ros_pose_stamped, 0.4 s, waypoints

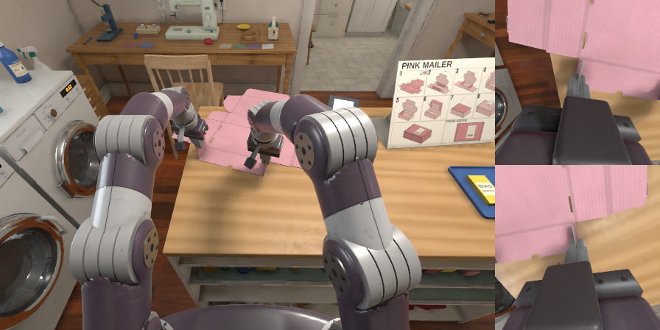R 569 -61 923, 30 -10 -95, -31 -95 0, 3. L 647 167 921, 31 -10 -95, -31 -95 0, 2. Base. Head 0 47. Camera 23 0 1482, 68 0 -73, 0 -100 0
right_pose: {position: {x: 0.5687, y: -0.0607, z: 0.9232}, orientation: {x: 0.975, y: -0.156, z: 0.157, w: 0.025}}
right_gripper: {position: 0.0027}
left_pose: {position: {x: 0.6471, y: 0.1672, z: 0.9205}, orientation: {x: 0.974, y: -0.156, z: 0.161, w: 0.026}}
left_gripper: {position: 0.0021}
base: {forward: 0.0000, left: 0.0000, turn_left: 0.000}
head: {pan: -0.001, tilt: 0.821}

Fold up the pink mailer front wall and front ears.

right_pose: {position: {x: 0.5642, y: -0.0639, z: 0.9228}, orientation: {x: 0.976, y: -0.150, z: 0.157, w: 0.024}}
right_gripper: {position: 0.0000}
left_pose: {position: {x: 0.6401, y: 0.1658, z: 0.9208}, orientation: {x: 0.976, y: -0.148, z: 0.161, w: 0.024}}
left_gripper: {position: 0.0000}
base: {forward: 0.0000, left: 0.0001, turn_left: 0.000}
head: {pan: 0.001, tilt: 0.821}
